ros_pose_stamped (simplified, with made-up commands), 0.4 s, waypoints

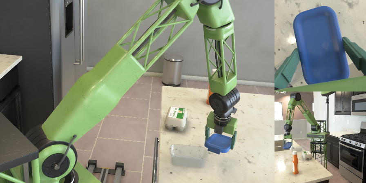R 774 -125 115, 27 11 -96, 35 -94 -1, 97. Base. Camera -353 -825 911, 61 67 -42, 76 -65 6
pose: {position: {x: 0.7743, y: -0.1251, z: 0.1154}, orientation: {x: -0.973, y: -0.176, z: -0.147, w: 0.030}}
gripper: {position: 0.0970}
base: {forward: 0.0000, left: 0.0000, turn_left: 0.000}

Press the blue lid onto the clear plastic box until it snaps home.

pose: {position: {x: 0.7559, y: -0.1103, z: 0.1171}, orientation: {x: -0.988, y: -0.075, z: -0.131, w: -0.018}}
gripper: {position: 0.0876}
